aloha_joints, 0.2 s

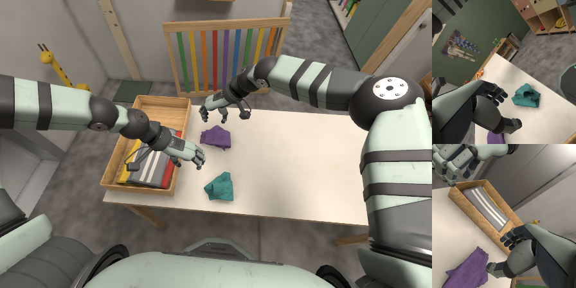R joints 104 11 63 72 30 -30 -96, 542 51 168, 0 0 -100, 7 100 0, 46, tips 13 10 105, 17 68 105, 3 68 105, -11 69 102. L joints 133 42 28 128 8 -17 -101, 365 110 167, 1 -7 -100, 1 100 -7, 46, tips 12 -10 105, 18 -69 105, 3 -68 105, -11 -69 102. Torso joints 747. Base. Head 5 58. Camera 124 9 686, 53 4 -85, 9 -100 0
[2.314, 0.740, 0.487, 2.236, 0.147, -0.304, -1.754, 0.57, 0.012, -0.010, 0.105, 0.018, -0.069, 0.105, 0.003, -0.068, 0.105, -0.011, -0.069, 0.102, 1.813, 0.183, 1.093, 1.261, 0.526, -0.530, -1.676, 0.57, 0.013, 0.010, 0.105, 0.017, 0.068, 0.105, 0.003, 0.068, 0.105, -0.011, 0.069, 0.102, 0.747, 0.000, 0.000, 0.000, 0.087, 1.011]

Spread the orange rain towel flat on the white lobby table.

[2.314, 0.740, 0.486, 2.236, 0.147, -0.304, -1.754, 0.57, 0.012, -0.009, 0.105, 0.018, -0.068, 0.105, 0.003, -0.069, 0.105, -0.011, -0.069, 0.102, 1.813, 0.183, 1.093, 1.260, 0.526, -0.530, -1.676, 0.58, 0.013, 0.010, 0.105, 0.017, 0.068, 0.105, 0.003, 0.068, 0.105, -0.011, 0.069, 0.102, 0.747, 0.000, -0.060, 0.000, 0.086, 1.010]
